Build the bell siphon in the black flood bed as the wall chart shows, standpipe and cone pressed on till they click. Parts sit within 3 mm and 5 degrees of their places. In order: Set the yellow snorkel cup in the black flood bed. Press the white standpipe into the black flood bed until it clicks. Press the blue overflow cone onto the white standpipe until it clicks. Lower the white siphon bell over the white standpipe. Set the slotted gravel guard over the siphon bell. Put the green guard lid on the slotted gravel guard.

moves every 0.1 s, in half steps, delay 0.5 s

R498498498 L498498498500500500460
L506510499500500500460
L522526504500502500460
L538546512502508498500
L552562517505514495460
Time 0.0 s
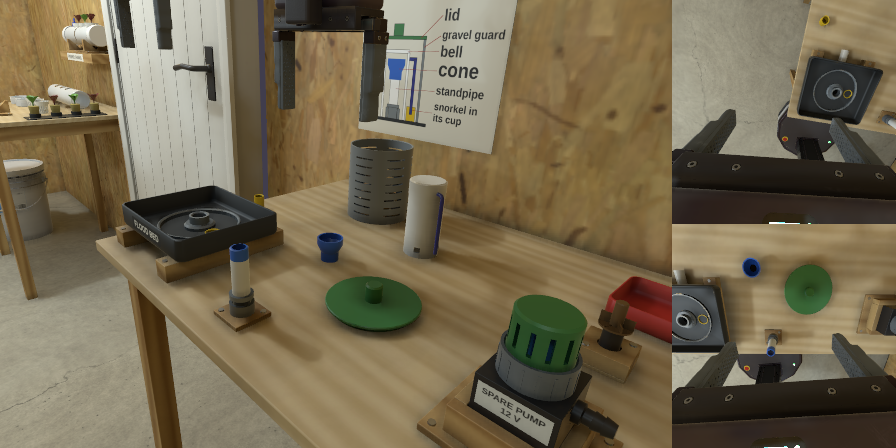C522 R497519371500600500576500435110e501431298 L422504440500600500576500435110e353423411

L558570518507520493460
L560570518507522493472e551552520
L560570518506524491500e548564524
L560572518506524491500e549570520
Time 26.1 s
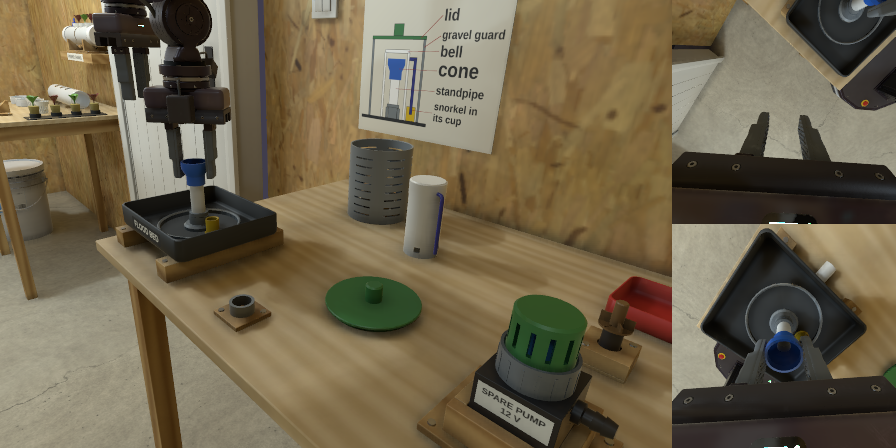C522 R447549410500600500600500500038e472455344 L413525446500600500482500402034e345437419

hold
hold
hold
hold
hold
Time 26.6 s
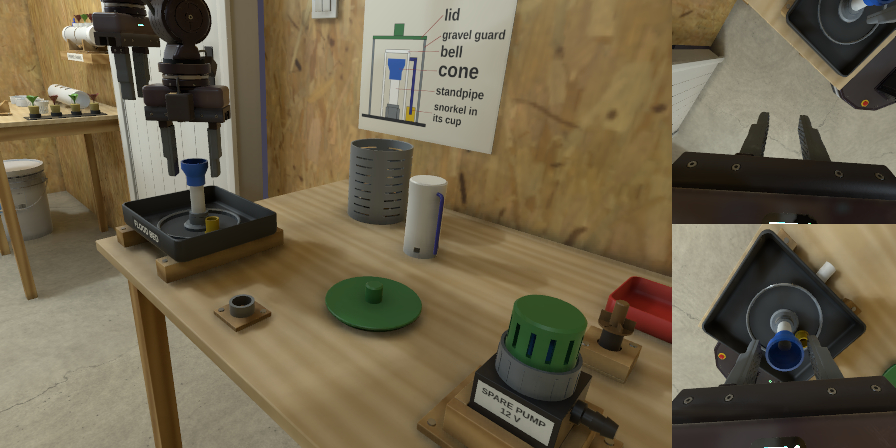C522 R446549410500600501600500500054e472455344 L413525445500600500482500402034e345437419

R499474496
R503446496
R515424495502500498500e498446487
R534420493504500499528e507434477
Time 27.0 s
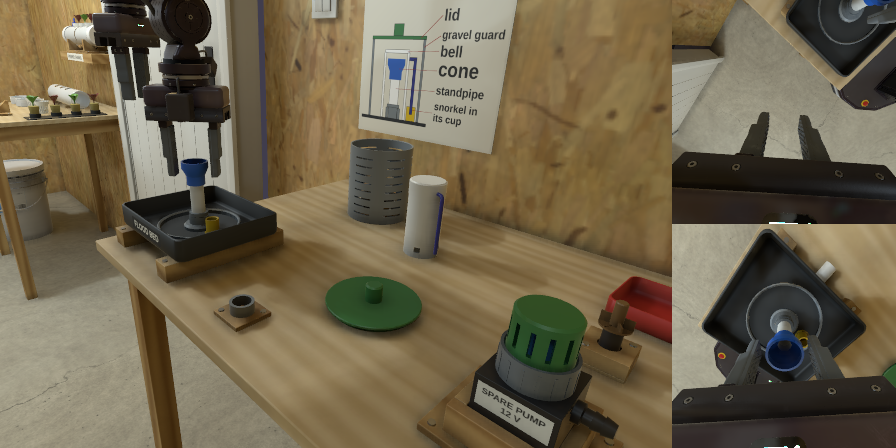C522 R447549410500600500600500500054e472455344 L413525446500600500482500402034e345437419

R565444491508500500500e531456466
R590478490512500500500e553486460
R602500490514500501500e560502457
R604510488514500501500e558510457
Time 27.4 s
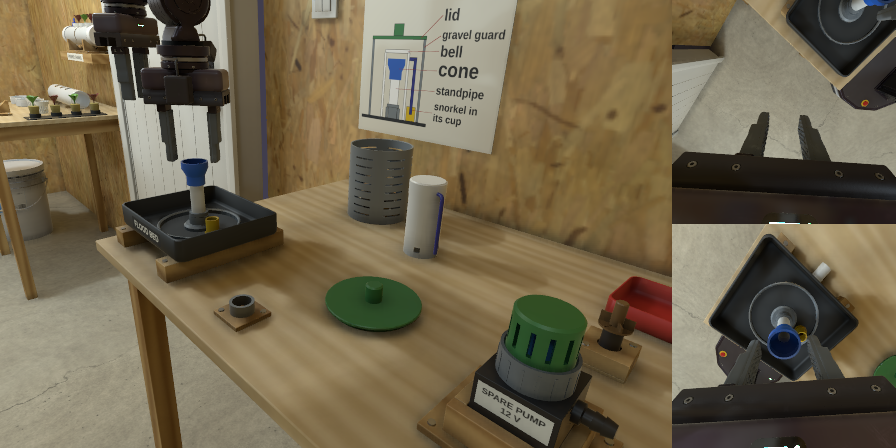C522 R447541410500600501600500500054e473452343 L413525446500600500482500402034e345437419

R602512488512500500500e552512455
R600510490515500499500e545512458
R600510490515500499500e541512459
R602512488514500501500e537516460
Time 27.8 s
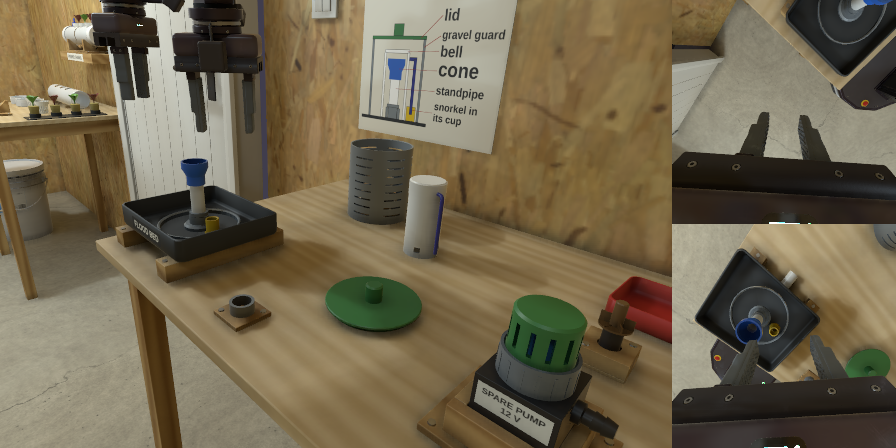C522 R460531409501600507600499500059e480442335 L413525445500600500482500402034e345437419

R604512488514500501500
R602512488515500499500
R602510490515502499500
R600510490515502499500
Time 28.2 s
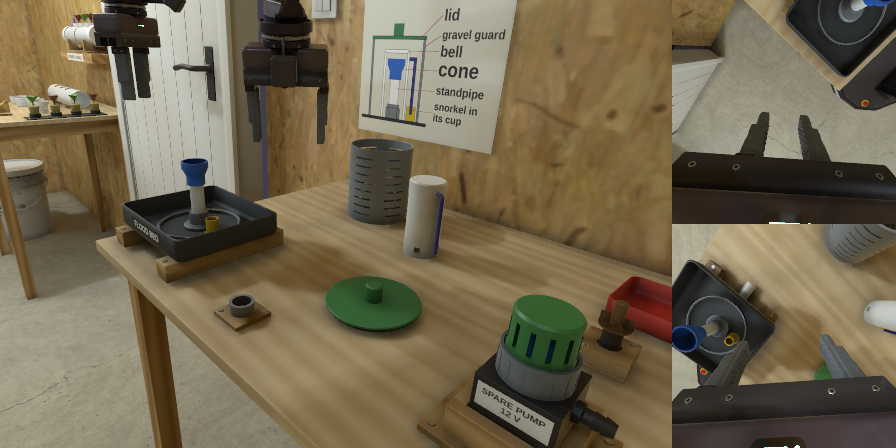C522 R486534408501598518600499500082e493443324 L413525446500600500482500402034e345437419

R598510487513500498500
R594510488510500500500e507520495
R575508491
R553504492504500499500
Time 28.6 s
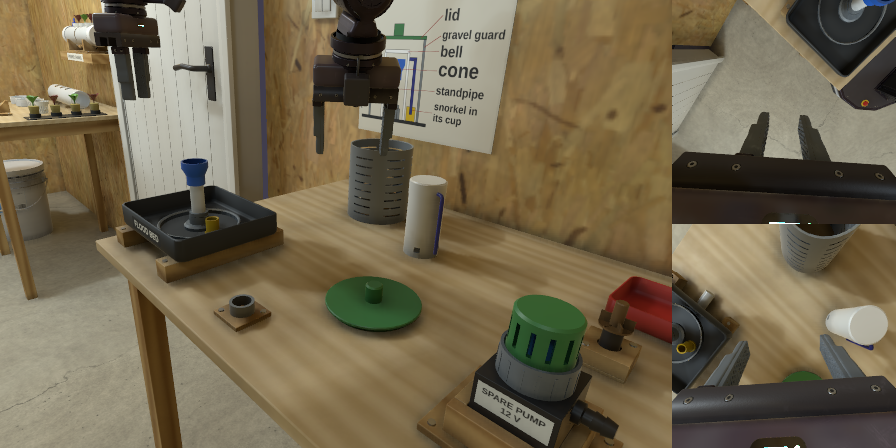C522 R506537406500596528600500500082e501447314 L413525446500600500482500402034e345438419

R526500495
R507498495
R498498498
hold
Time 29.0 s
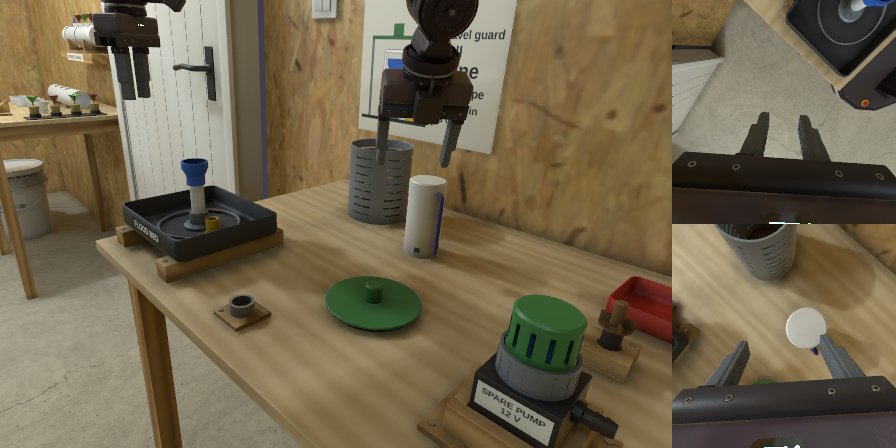C522 R531540404500593537600500499082e505451309 L413525445500600500482500402034e345438419

hold
hold
hold
R496498499
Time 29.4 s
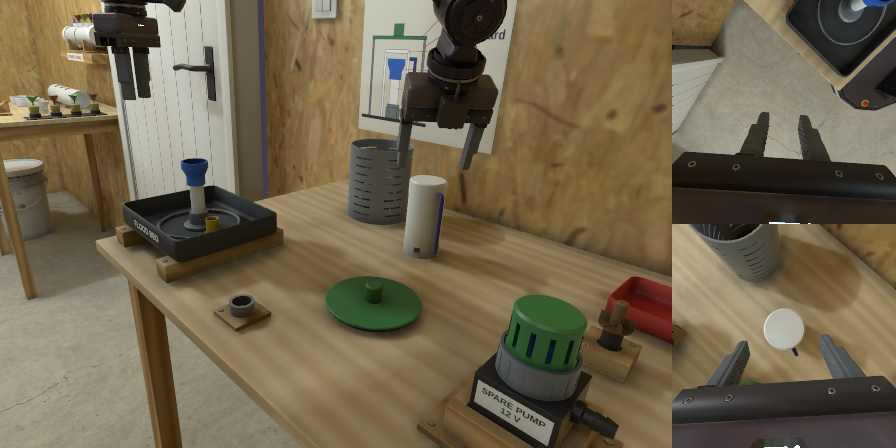C522 R536540404500593538600500499082e505453310 L413525445500600500482500402034e345438419

hold
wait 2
R501516504500500500490
R504532511
R503546517
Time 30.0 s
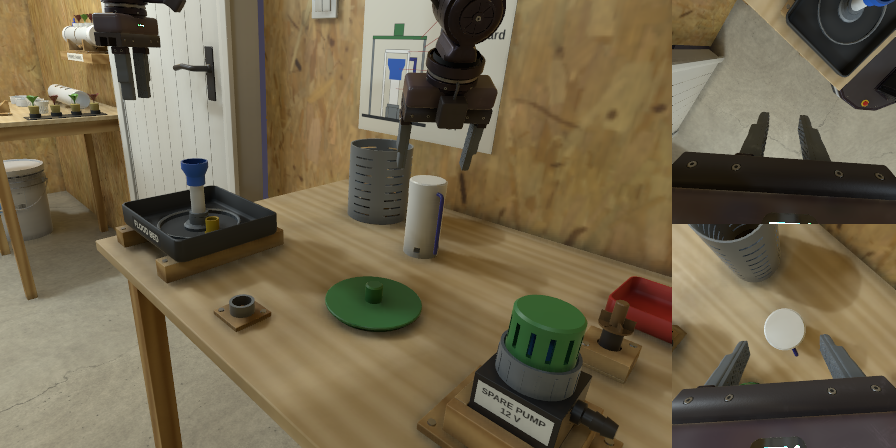C522 R536540404501593538600500499082e505453310 L413525445500600500482500402034e345438419

R500552520
R498552518500500500500
R497542514
R498528510
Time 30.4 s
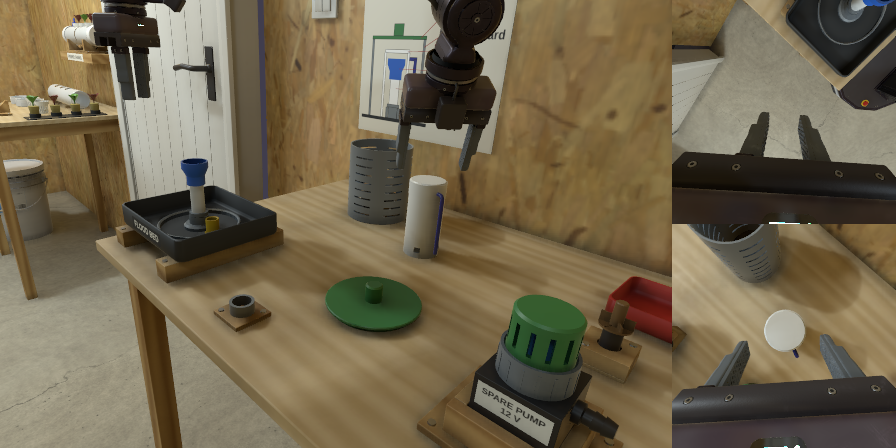C522 R536542405501593538600500499082e505454311 L413525445500600500482500402034e345438419

R499516504500500500460
R498506500500500500460
R498502498500500500460
hold
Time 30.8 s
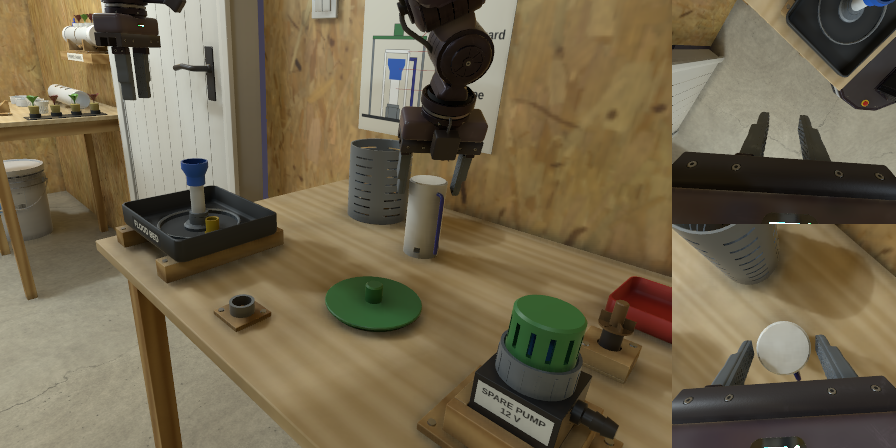C522 R537553409500593537600500499072e502463318 L413525446500600500482500402034e345438419

hold
hold
hold
R499498496500500500460
